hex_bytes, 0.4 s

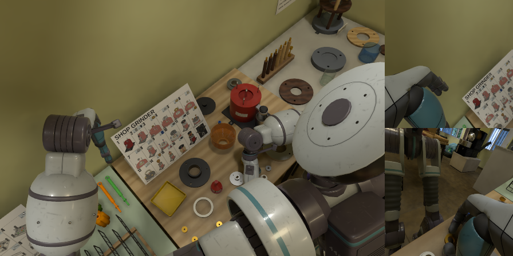R 183 1205 423, 20 98 -7, -30 -1 -95, 11, tips 24 35 134, 26 78 135, 8 54 93. L -342 699 411, 0 100 0, 45 0 -89, 119, tips 21 14 152, 30 -130 154, 6 -130 154. Base. Camera 1208, -7 85 53, 100 9 0

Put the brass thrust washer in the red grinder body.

800800800800800800FFF80080C7EB8047E57ED800800800800800800800800800000800800800800800800800800800800800800
